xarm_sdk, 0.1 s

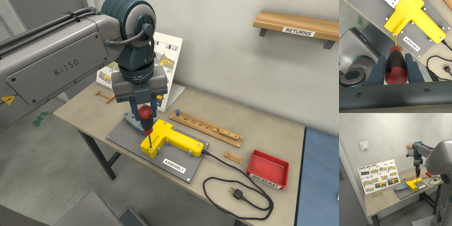R 374 67 225, -1 0 -100, 83 -56 -1, 32. Camera 192 -193 567, 49 46 -74, 67 -74 -3
arm.set_servo_cartesian([374.3, 67.3, 225.4, -179.4, 0.0, 56.2])
arm.set_gripper_position(249)

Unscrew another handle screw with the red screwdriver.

arm.set_servo_cartesian([373.5, 67.4, 226.5, -179.7, 0.4, 54.6])
arm.set_gripper_position(177)
